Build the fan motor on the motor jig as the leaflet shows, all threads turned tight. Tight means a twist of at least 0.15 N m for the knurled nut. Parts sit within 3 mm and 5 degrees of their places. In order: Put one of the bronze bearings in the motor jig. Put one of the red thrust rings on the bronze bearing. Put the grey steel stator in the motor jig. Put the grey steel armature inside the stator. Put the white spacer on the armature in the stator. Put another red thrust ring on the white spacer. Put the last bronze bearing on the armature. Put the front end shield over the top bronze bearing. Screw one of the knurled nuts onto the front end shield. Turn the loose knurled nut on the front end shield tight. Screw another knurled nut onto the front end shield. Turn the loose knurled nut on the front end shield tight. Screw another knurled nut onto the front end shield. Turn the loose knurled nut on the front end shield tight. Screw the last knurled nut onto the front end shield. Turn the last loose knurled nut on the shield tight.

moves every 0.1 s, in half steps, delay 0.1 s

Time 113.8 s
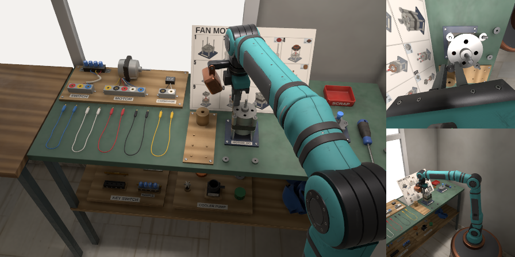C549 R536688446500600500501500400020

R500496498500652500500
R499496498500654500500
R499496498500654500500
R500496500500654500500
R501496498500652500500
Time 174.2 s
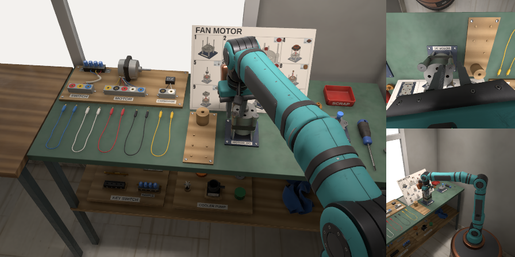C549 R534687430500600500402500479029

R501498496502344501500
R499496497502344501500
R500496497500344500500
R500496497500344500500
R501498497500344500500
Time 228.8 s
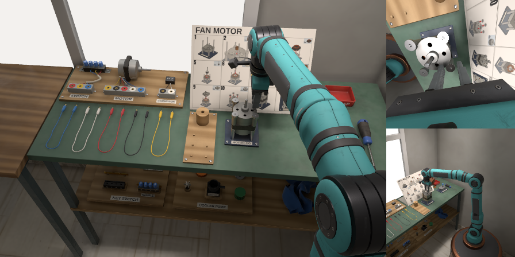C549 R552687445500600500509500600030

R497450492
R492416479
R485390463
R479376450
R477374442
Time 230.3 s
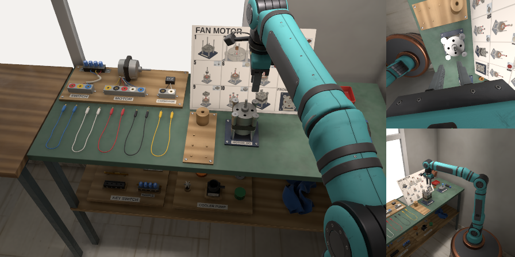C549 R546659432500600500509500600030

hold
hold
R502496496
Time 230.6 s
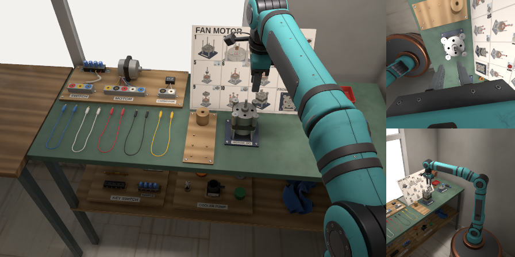C549 R546659432500600500509500600030

done
